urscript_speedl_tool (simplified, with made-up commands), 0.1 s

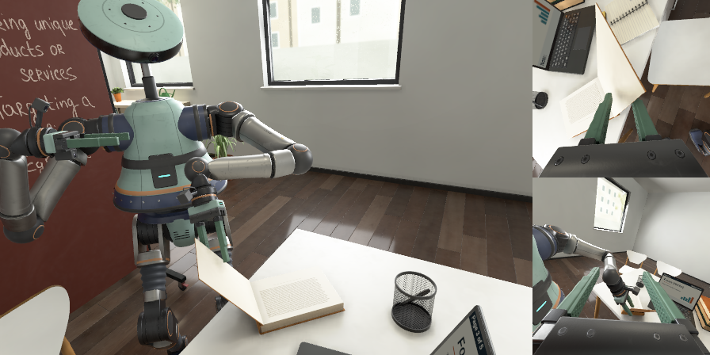R -353 162 695, 98 7 17, 18 -13 -98, 80. L -151 454 615, 19 81 -55, -95 29 9, 33. Camera 1331, -3 38 93, 100 7 0

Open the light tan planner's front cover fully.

right: speedl(in_tool([0.000, 0.000, 0.000, 0.00, 0.00, 0.00]), a=5)
right: rq_move(0)
left: speedl(in_tool([0.002, 0.101, 0.072, 0.10, 0.01, 0.71]), a=5)
left: rq_move(131)
